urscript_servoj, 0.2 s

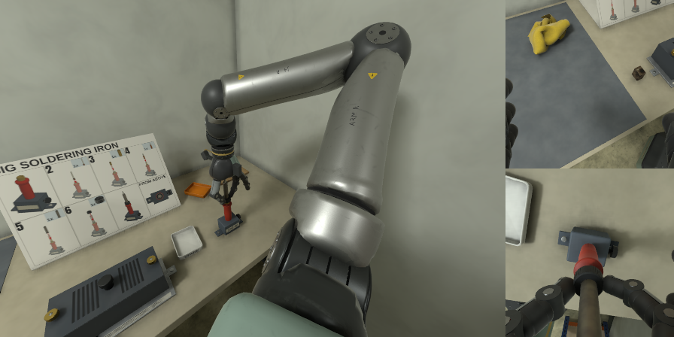R joints 14 133 -11 128 -66 35 -132, 338 -458 142, 2 -1 -100, -21 -98 1, 21, tips 0 -21 145, 23 78 145, 0 18 146, -23 78 145. L joints 88 65 -47 103 -82 21 168, 568 257 268, 42 -62 -67, -84 -53 -4, 126, tips 0 76 145, 23 -74 147, 0 -74 147, -23 -74 147. Torso joints 540. Base. Head -67 31. Camera 89 -82 510, 34 -79 -52, -92 -40 0
servoj([0.2501, 2.3219, -0.1903, 2.2271, -1.1597, 0.6101, -2.3101]) # right
rq_move(212) # right
set_thumb([0.000, -0.021, 0.145]) # right
set_index([0.023, 0.078, 0.145]) # right
set_middle([0.000, 0.018, 0.146]) # right
set_ring([-0.023, 0.078, 0.145]) # right
servoj([1.5300, 1.1424, -0.8132, 1.7993, -1.4396, 0.3642, 2.9381]) # left
rq_move(0) # left
set_thumb([0.000, 0.076, 0.145]) # left
set_index([0.023, -0.074, 0.147]) # left
set_middle([0.000, -0.074, 0.147]) # left
set_ring([-0.023, -0.074, 0.147]) # left
set_torso([0.540])
set_base([0.000, 0.000, 0.0000])
set_head([-1.1631, 0.5421])

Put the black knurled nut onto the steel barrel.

servoj([0.2551, 2.2864, -0.1706, 2.2201, -1.2054, 0.6035, -1.8494]) # right
rq_move(242) # right
set_thumb([0.000, -0.012, 0.142]) # right
set_middle([0.000, 0.007, 0.142]) # right
set_base([0.000, 0.000, -0.0005])
